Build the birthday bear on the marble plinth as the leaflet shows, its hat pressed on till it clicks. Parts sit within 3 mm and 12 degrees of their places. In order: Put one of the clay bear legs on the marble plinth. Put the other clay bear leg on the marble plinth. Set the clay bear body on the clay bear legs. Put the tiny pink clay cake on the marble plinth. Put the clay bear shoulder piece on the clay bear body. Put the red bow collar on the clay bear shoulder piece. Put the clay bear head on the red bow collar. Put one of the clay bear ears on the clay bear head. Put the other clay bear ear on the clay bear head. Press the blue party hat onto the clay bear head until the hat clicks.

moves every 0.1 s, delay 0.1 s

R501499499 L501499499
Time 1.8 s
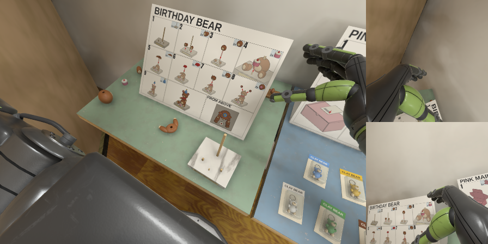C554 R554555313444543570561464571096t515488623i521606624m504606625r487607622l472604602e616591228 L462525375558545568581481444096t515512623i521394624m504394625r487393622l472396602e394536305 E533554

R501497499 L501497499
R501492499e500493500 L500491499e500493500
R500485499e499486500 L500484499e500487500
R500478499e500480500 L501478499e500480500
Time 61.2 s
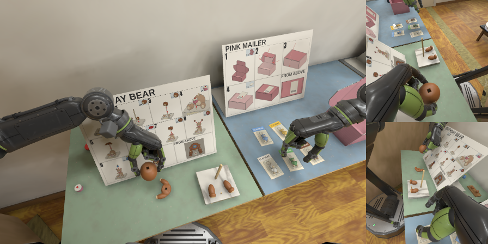C554 R583617303491591459403501525028t515517625i515577625m507543574r490541566l479539559e632572249 L482621296504585447413477457028t514482624i515424625m506454562r490458556l478458551e389579280 E500553

L542491506501461500500
L543493502501462500500
L544494500501461500500e533523518
L545495499501460500500
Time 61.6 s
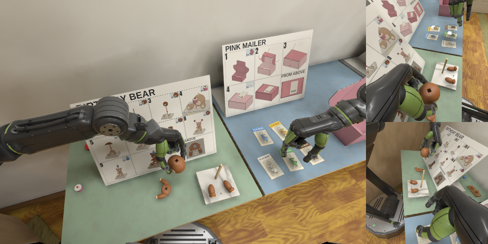C554 R583617303491591459403501525028t515517625i515577625m507543574r490541566l479539559e632572249 L502618298531585458450477417028t514482624i515424625m506454562r490458556l478458551e398585287 E500553

L547495499502460500500
L547495498502461500500
L545495497501462500500
L536497497501469500500
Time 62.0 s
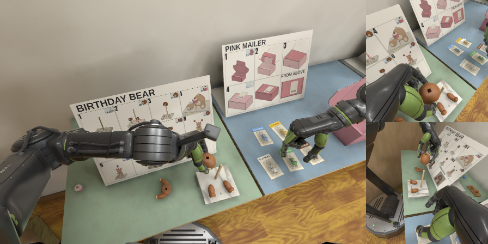C554 R583618303491591459403501525028t515517625i515577625m507543574r490541566l479539559e632572249 L520616299548585479496478402028t514482624i515424625m506454562r490458556l478458551e419595294 E500553

L525499497501478500500
L514503498501487500500
L505506498501494500500
L500505499
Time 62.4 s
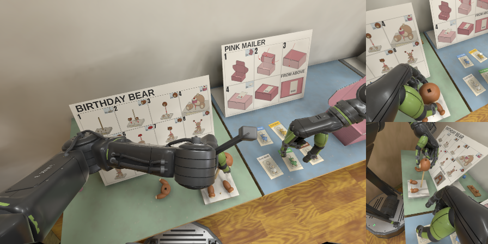C554 R583617303491591459403501525028t515517625i515577625m507543574r490541566l479539559e631572249 L530617299552585495525479405028t514482624i515424625m506454562r490458556l478458551e442601295 E500553

L499501499
hold
hold
hold
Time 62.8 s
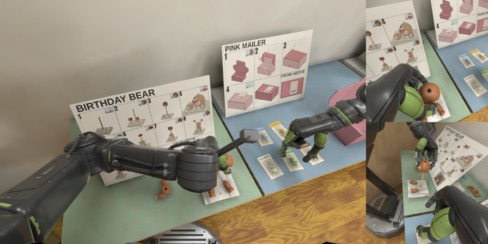C554 R583617303491591459403501525028t515517625i515577625m507543574r490541566l479539559e632572249 L530618299552585495525480405028t514482624i515424625m506454562r490458556l478458551e442601295 E500553

L498499499
L497500499501501499500
L497501499
L498502499
L499503499
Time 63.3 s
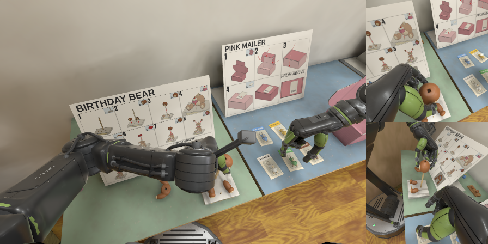C554 R583617303491591459403501525028t515517625i515577625m507543574r490541566l479539559e632572249 L530619299553585495524480405028t514482624i515424625m506454562r490458556l478458551e441602295 E500553

L499504499
L499504499
L499505498
L499504498t502486498
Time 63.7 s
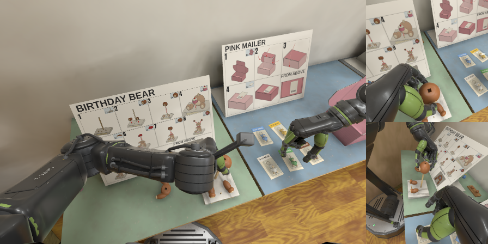C554 R583617303491591459403501525028t515517625i515577625m507543574r490541566l479539559e632572249 L529621299553585495524480405028t514481624i515423626m506454562r490458556l478458551e440603294 E500553

L499504499
hold
hold
hold
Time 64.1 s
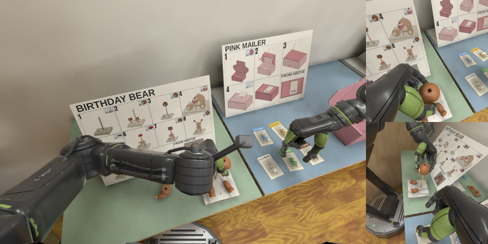C554 R583617303491591459403501525028t515517625i515577625m507543574r490541566l479539559e632572249 L529622299553585495524480405028t514482624i515423626m506454562r490458556l478458551e440603294 E500553

L500506499e498499500
L499513499e496502498
L499517499e495505496
L500518499e496506494
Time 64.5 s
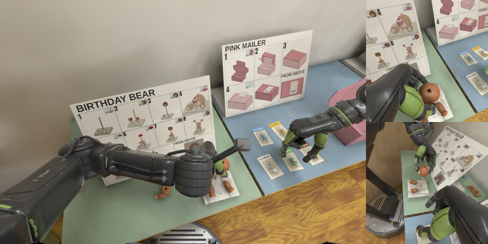C554 R583617303491591459403501525028t515517625i515577625m507543574r490541566l479539559e632572249 L529627300552585495524480405028t514482624i515423626m506454562r490458556l478458551e438604293 E500553

L500518499e496506494
L500519499e496506494
L500519499e496506494
L500519499e496505494
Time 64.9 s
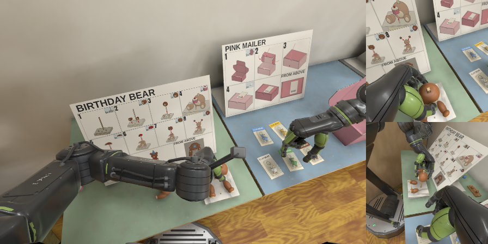C554 R583617303491591459403501525028t515517625i515577625m507543574r490541566l479539559e632572249 L529635300552585495524480405028t514482624i515423626m506454562r490458556l478458551e436606290 E500553

L500519499e497505494
L500519499e497506494
L500518499e498506494
L500518499e498505495
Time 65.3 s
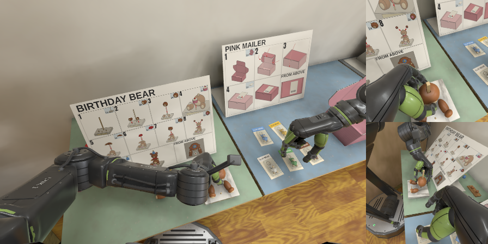C554 R583618303491591459403501525028t515517625i515577625m507543574r490541566l479539559e632572249 L529643300553585495524480405028t514482624i515423626m506454562r490458556l478458551e435608288 E500553

L500514499
L500510499
L500505499
Lt504486498i502516497
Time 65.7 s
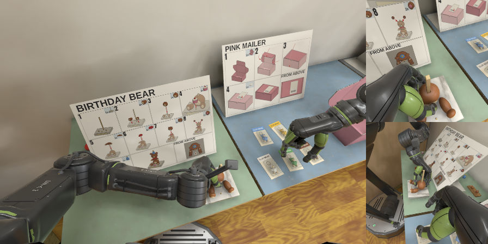C554 R583617303491591459403501525028t515517625i515577625m507543574r490541566l479539559e632572249 L529649300553585495523480405028t514482624i515424625m506454562r490458556l478458551e434610286 E500553

hold
R499499499
L499499499
hold
hold
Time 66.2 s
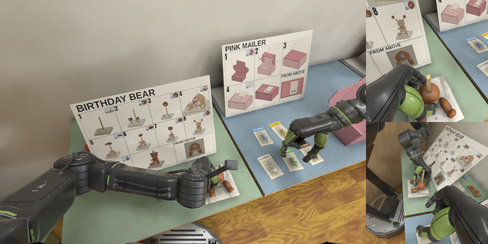C554 R583617303491591459403501525028t515517625i515577625m507543574r490541566l479539559e632572249 L529649300553585495523480405028t515482624i515424625m506454562r490458556l478458551e434610286 E500553

hold
L499499499
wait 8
Lt501492499i501508499
Lt500499500i500501500
Lt500502500i500498500
Lt500504500i500496500
Lt500507500i500494500m500501502r500501502l500501501
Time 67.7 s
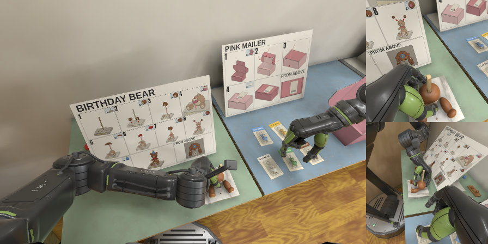C554 R583617303491591459403501525028t515517625i515577625m507543574r490541566l479539559e632572249 L529649300553585495523480405032t515485624i515421625m506454562r490458556l478458551e433610286 E500553

Li500494500m500501506r500501504l501502503
Li500497500l501502505
Lt500501500m500500506r500501506l500501503
L497496500m500500505
